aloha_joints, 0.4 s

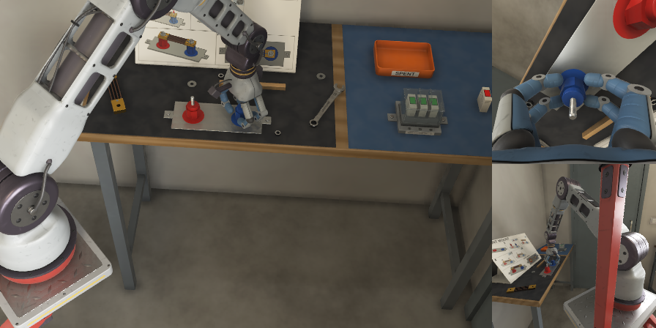R joints -7 46 98 -1 37 -80, 846 67 868, 0 -1 -100, 6 100 -1, 28, tips 19 -22 130, 18 22 130, -18 22 130, -18 -22 131. Torso joints 452. Base. Camera 115 -784 2095, 41 46 -78, 77 -63 3
[-0.117, 0.800, 1.705, -0.010, 0.638, -1.390, 0.22, 0.019, -0.022, 0.130, 0.018, 0.022, 0.130, -0.018, 0.022, 0.130, -0.018, -0.022, 0.131, 0.452, 0.000, 0.000, 0.000]

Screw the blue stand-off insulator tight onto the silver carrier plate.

[-0.116, 0.799, 1.707, -0.006, 0.635, -2.167, 0.14, 0.019, -0.017, 0.130, 0.018, 0.017, 0.130, -0.018, 0.017, 0.130, -0.018, -0.017, 0.131, 0.452, 0.000, 0.000, 0.000]
